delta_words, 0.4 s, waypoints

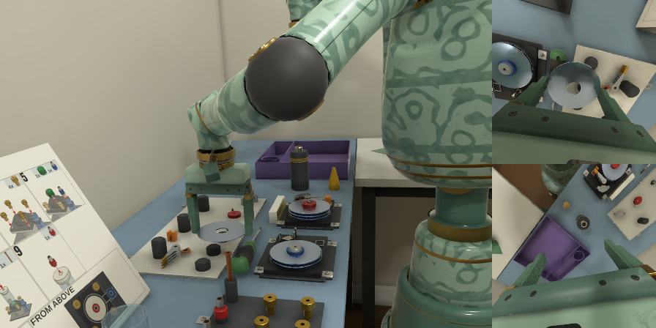R 153 85 1188, -1 100 -3, -75 -2 -66, 110. L -68 316 744, -1 100 0, -97 -1 26, 94. Base. Camera 380, -2 25 97, 100 7 0

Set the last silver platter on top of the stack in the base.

R right 0 L right 93 down 2 near 22 tipaway 0 close 9 B500500500
